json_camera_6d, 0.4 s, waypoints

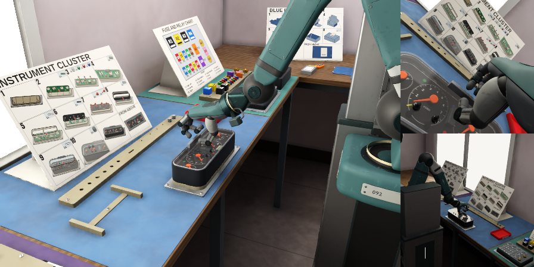R -16 21 987, -24 82 52, -87 -41 26, 10, tips 18 29 107, 18 65 108, 6 43 74. Base. Camera 514, -1 -90 -43
{"arm": {"position": [-0.016, 0.021, 0.987], "rotation": [-0.425, 0.393, -0.816, -0.874, -0.414, 0.255], "gripper": 0.010, "thumb": [0.018, 0.029, 0.107], "index": [0.018, 0.065, 0.108], "middle": [0.006, 0.043, 0.074]}, "base": [0.000, 0.000, 0.000]}

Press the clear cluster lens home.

{"arm": {"position": [-0.015, 0.035, 0.994], "rotation": [-0.426, 0.396, -0.813, -0.872, -0.421, 0.251], "gripper": 0.010, "thumb": [0.018, 0.029, 0.107], "index": [0.018, 0.065, 0.108], "middle": [0.006, 0.044, 0.074]}, "base": [0.000, 0.000, 0.000]}
